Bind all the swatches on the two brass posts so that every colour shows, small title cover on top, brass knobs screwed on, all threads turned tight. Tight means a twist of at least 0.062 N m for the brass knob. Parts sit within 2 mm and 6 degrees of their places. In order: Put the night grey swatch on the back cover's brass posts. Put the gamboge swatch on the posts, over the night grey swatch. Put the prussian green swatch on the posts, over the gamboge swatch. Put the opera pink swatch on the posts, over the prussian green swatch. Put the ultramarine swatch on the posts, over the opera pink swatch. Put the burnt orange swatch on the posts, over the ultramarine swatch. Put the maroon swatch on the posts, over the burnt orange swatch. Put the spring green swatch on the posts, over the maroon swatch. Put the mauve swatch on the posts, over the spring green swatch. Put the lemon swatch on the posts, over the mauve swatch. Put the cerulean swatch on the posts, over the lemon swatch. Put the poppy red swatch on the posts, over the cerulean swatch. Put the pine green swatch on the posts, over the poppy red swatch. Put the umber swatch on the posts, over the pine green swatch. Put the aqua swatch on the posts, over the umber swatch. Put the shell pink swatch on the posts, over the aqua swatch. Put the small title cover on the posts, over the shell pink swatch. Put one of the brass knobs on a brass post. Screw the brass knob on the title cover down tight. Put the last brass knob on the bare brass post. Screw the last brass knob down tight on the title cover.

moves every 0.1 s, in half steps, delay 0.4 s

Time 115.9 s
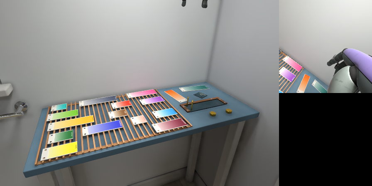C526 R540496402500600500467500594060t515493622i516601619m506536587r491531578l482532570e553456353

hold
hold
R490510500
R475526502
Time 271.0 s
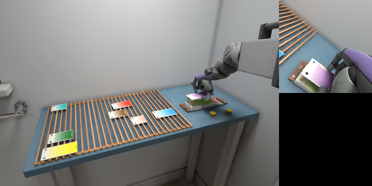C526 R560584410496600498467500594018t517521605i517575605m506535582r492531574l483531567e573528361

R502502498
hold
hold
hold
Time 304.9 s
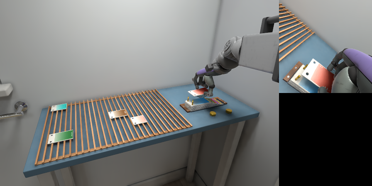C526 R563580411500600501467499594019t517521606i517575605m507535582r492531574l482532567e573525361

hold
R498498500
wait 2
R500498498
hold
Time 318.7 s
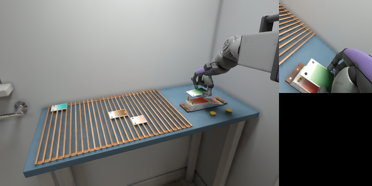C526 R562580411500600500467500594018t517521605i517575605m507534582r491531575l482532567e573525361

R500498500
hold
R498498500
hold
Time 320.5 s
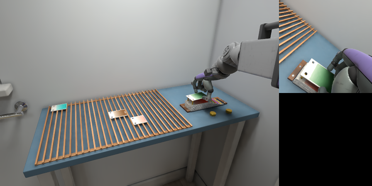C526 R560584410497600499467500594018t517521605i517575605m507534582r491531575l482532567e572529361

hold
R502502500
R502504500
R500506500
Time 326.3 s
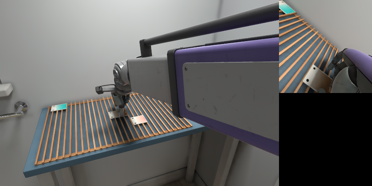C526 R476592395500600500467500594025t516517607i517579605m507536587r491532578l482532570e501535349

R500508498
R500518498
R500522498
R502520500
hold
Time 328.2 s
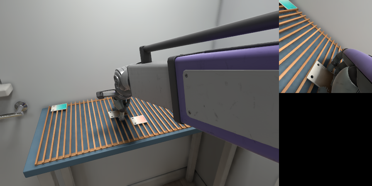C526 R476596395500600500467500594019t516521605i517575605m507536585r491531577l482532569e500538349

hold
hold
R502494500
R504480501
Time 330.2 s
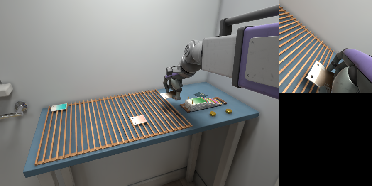C526 R535580406499600500467500594018t516521605i517574605m507535583r492531574l482532567e550525356

R561498508
R532498505
hold
hold
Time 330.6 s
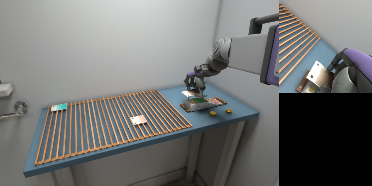C526 R554580409499600500467500594018t516521605i517574605m507535583r492531574l482532567e564525359

hold
hold
hold
R498500498
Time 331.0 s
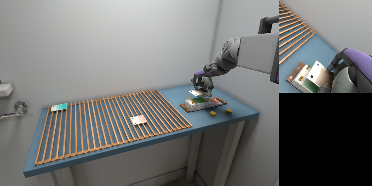C526 R560580410500600500467500594018t516521605i517574605m507535583r492531574l482532567e571525361

hold
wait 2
R496504497500500502500
R491512494
R489516494499502504500
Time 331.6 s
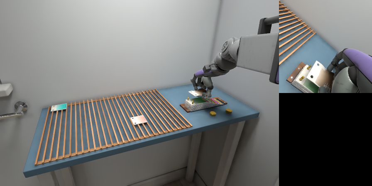C526 R560580410500600500467500594018t516521605i517574605m507535583r492531574l482532567e571525361

R489516494499502504500
R494514497
R496512497
R500510498
R500508498
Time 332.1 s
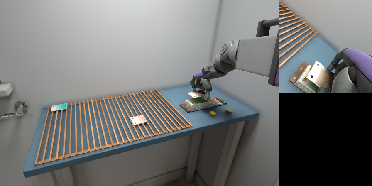C526 R558583409498600499468500595018t516521605i517574605m507535583r492531574l482532567e570528360

R500508500
R500508500
hold
R500502498
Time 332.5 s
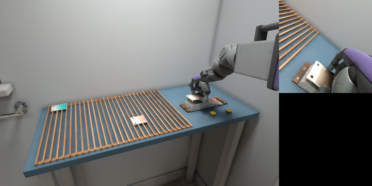C526 R558586409497600499468500595018t516521605i517574605m507535583r492531574l482532567e570530360

hold
hold
hold
R502500500
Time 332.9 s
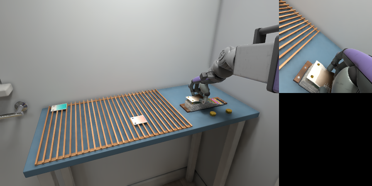C526 R557587409497600499468500595018t516521605i517574605m507535583r492531574l482532567e569531360

R502504500
R500506498
R500506498
R500504498
R500504498
R500502498
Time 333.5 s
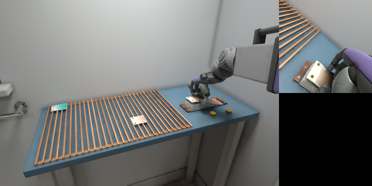C526 R558588409497600499468500595018t516521605i517574605m507535583r492531574l482532567e570531360

hold
hold
Ri500499500r500500499
Rr500500499
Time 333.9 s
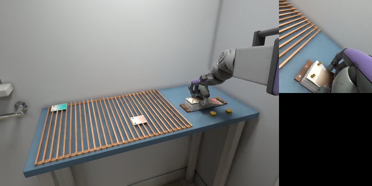C526 R557589409497600499468500595018t516521605i517574605m507535583r492531574l482532567e569533360

Rt500499500i500501500r499500500
Rr499500500
Rt500499501i500501500r500500499
Rt500499501i500501500r501500500
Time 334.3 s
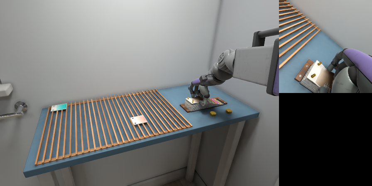C526 R557589409497600499468500595018t516521605i517574605m507535583r492531574l482532567e569533360

Rt499497502i499503500
Rt499497501i499503500
Ri500503500m500501502r499500501l500500502
Rt500499500m500501503r499500502
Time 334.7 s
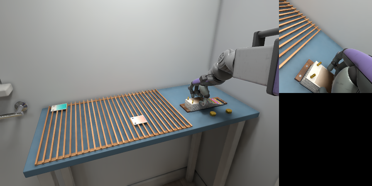C526 R557589409497600499468500595020t516520606i517575605m507535583r491531575l482532567e569533360

Rl500501502
Rm500500502r500500501l500501502
Rr500500501l500501502
hold
hold
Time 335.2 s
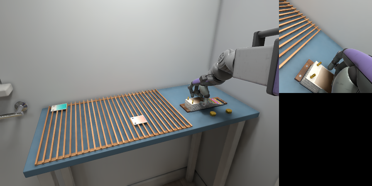C526 R557589409497600499468500595025t516517607i516579605m507536585r491531577l482532568e569533360

R500486500
R500472500
R500456498
R502446498
R502448498
R500460498
R500478498
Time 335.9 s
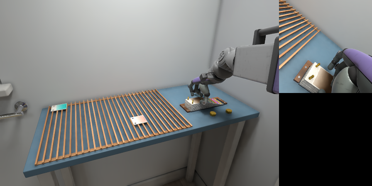C526 R557586409497600499468500595025t516517607i516579605m507536586r491531578l482532570e569529360

hold
hold
R500498500
hold
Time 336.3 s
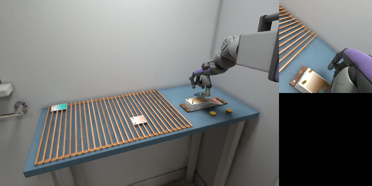C526 R558577409497600499468500595025t516517607i516579605m507536586r491531578l482532570e569522360

B504500500
B514500500
B526500500
B530500500
B523500500
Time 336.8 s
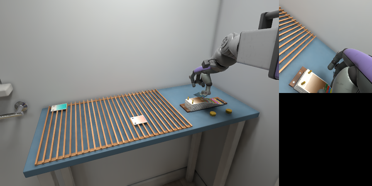C526 R557577409497600499468500595025t516517607i516579605m507536586r491531578l482532570e569522360

B510500500
hold
hold
hold
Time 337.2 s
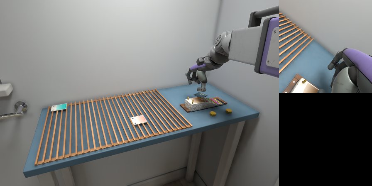C526 R555577418497600499468500595025t516517607i516579605m507536586r491531578l482532570e567522368

hold
hold
hold
R483498495t500499500i499501501
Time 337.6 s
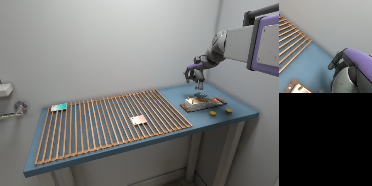C526 R554576419497600499468500595025t516517607i516579605m507536586r491531578l482532570e566522370

R461500493t499495503i498504506
R429500488t499492509i499507511
R407500486498500500500t499491512i499509514
R387502483496498497500t499490511i501507510
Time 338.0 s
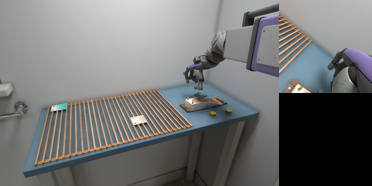C526 R553577420497600499468500595025t516517607i516579606m507536586r491531578l482532570e565522370

R377502481t500490506i501507504
R373502481t502489503i501510499
R375502481498500500500t501488501i500511497
R375502481t501491500
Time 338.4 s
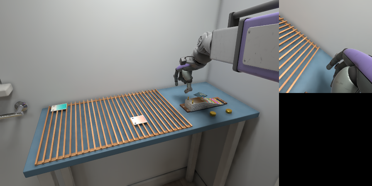C526 R539577418498600498468501595039t515508618i515589620m507536586r491531578l482532570e556522369

R375502481498498500500t499495500i500504499
R375502481498498500500
R375504481498498500500
R375504481498498500500
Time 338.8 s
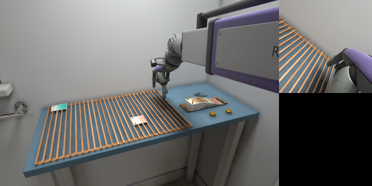C526 R512578414500600497467503594061t516492622i516601619m507536586r491531578l482532570e530522366

R375506481498498500500
R375506481
R377506481498500500500
R377506481498498500500
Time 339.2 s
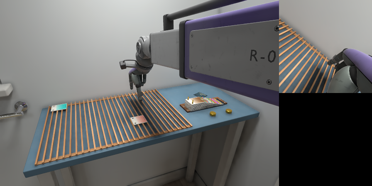C526 R487579410501600495466505594063t515490622i516603619m507536586r491531578l482532570e509523365

R375506481498498500500
R375508481498498500500
R377508481
R377508481498500500500
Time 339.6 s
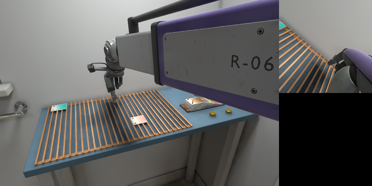C526 R463581407502600494466506594064t515490622i516603619m507536586r491531578l482532570e487524364

R377508481498498502500
R381510482498498502500
R393512484498498500500
R423516487498500500500
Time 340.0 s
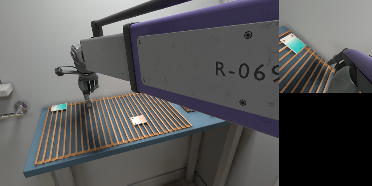C526 R438583403503600493465508593063t515490622i516603619m507536586r491531578l482532570e465526363

R451520492
R479514494
hold
hold
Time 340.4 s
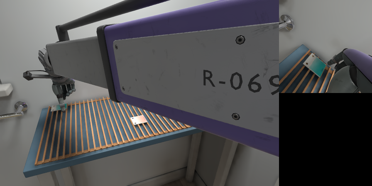C526 R419585401504600491464509593063t515490622i516603619m507536586r491531578l482532570e449528362

hold
hold
hold
hold
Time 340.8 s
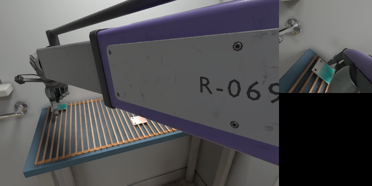C526 R414588400503600491464510593063t515490622i516603619m507536586r491531578l482532570e443530362

R504496501
hold
R504496499
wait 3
R499504508500502500500
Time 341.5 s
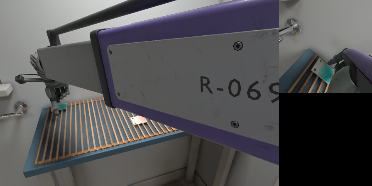C526 R414588400503600491464510593063t515490622i516603619m507536586r491531578l482532570e443530362

R495512515500504500500
R495518515500504500500
R499518506
R503510494
R507502485
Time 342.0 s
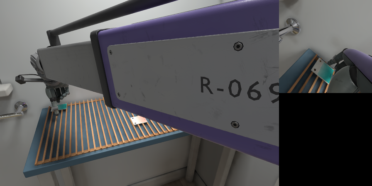C526 R414589401503600491466510593063t515490622i516603619m507536586r491531578l482532570e443531363

R510498477
R510498475
R510498475
R508498479
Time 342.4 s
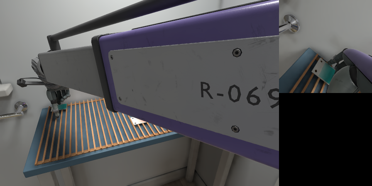C526 R414592401503600491466509594064t515490622i516604618m507536586r491531578l482532570e442534363

R506494487
R503488492i500498501
R502478498
R502470500i500499500
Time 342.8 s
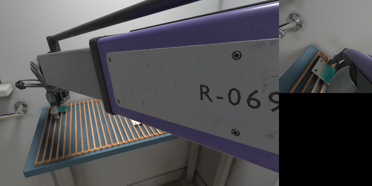C526 R415591397503600491466509594064t515490622i516604618m507536586r491531578l482532570e444533359

R502476500i500501500
hold
hold
hold
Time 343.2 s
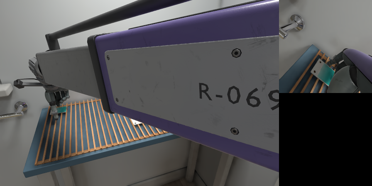C526 R415588396503600491466510594063t515490622i516602619m507536586r491531578l482532570e444531358

R504498501t500503500i500497501
R504498503502502500500t500507500i500494502
R503498505504502501500t500509500i499491503
R503498507t500510499i499490502
R505498509504500503500t500509497i500490496
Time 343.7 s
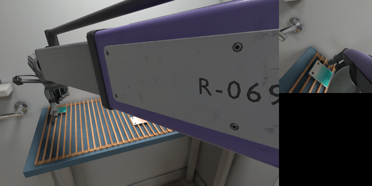C526 R415587396503600491466510594063t515491622i516602619m507536586r491531578l482532570e444530358

R506498511506500503500t500510490i500490490
R506498511508500503500t500510487i501490485
R506500511t501510488i500495492
R504504513506502503500t501506493i501496493
